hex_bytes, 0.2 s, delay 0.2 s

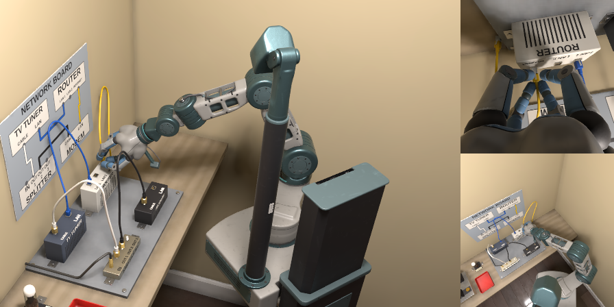R -300 1178 1485, -75 65 11, -63 -64 -44, 14, tips 0 -20 158, 20 0 158, 0 13 161, -16 0 158. Base. Camera 1312, 4 61 79, 100 -7 0

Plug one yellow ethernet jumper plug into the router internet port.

7F48197F07E78177E3FFF800800800800800800800800800800800800800800800
